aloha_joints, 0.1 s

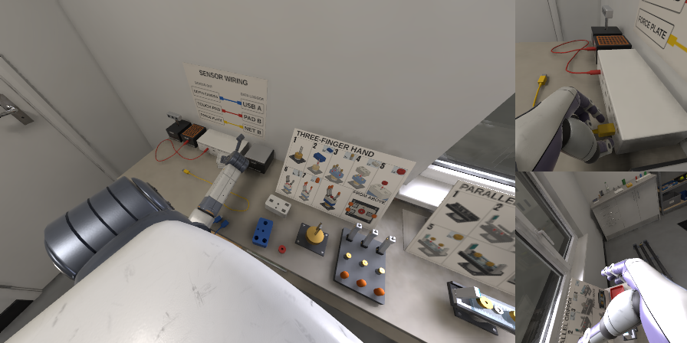R joints 11 147 17 141 -97 76 6, 430 -340 552, 86 -6 -50, -12 -99 -9, 96, tips 15 -12 123, 21 106 124, 4 106 125, -13 107 122, -28 104 102. L joints 2 14 14 96 -29 -75 113, 494 530 47, 58 20 -79, 36 -93 3, 15, tips 15 -26 124, 15 -69 126, 6 -44 74, -10 -41 64, -21 -39 59. Torso joints 759. Base. Head 39 51. Camera 109 48 685, 49 40 -77, 63 -78 0
[0.030, 0.253, 0.252, 1.678, -0.498, -1.306, 1.980, 0.16, 0.015, -0.026, 0.124, 0.015, -0.069, 0.126, 0.006, -0.044, 0.074, -0.010, -0.041, 0.064, -0.021, -0.039, 0.059, 0.200, 2.559, 0.298, 2.460, -1.687, 1.318, 0.102, 1.00, 0.015, -0.012, 0.123, 0.021, 0.106, 0.124, 0.004, 0.106, 0.125, -0.013, 0.107, 0.122, -0.028, 0.104, 0.102, 0.759, 0.000, 0.000, 0.000, 0.677, 0.885]

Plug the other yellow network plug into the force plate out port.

[0.019, 0.262, 0.252, 1.723, -0.486, -1.344, 1.970, 0.16, 0.015, -0.026, 0.124, 0.015, -0.068, 0.126, 0.006, -0.044, 0.074, -0.010, -0.041, 0.066, -0.021, -0.039, 0.059, 0.200, 2.559, 0.297, 2.462, -1.688, 1.318, 0.104, 1.00, 0.015, -0.012, 0.123, 0.021, 0.106, 0.124, 0.004, 0.106, 0.125, -0.013, 0.107, 0.122, -0.028, 0.104, 0.102, 0.759, 0.000, 0.000, 0.000, 0.676, 0.885]
